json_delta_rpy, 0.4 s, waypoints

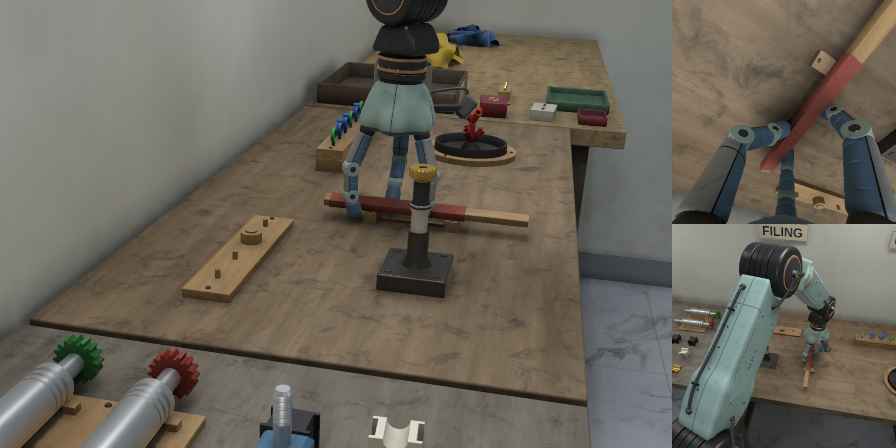R 372 -383 825, 1 0 -100, 41 91 1, 49, tips 0 0 142, 39 29 153, -39 29 153. Camera 643 634 1168, -18 -92 -34, -98 18 4

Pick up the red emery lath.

{"arm": {"position": {"x": 0.1, "y": 1.0, "z": 14.2}, "rotation": {"roll": 0.0, "pitch": 0.1, "yaw": 0.0}, "grip": 0.33, "thumb": {"thumb_x": 0.0, "thumb_y": 22.9, "thumb_z": -17.8}, "index": {"index_x": -6.7, "index_y": -16.1, "index_z": -0.9}, "middle": {"middle_x": 6.0, "middle_y": -15.7, "middle_z": -0.3}}}
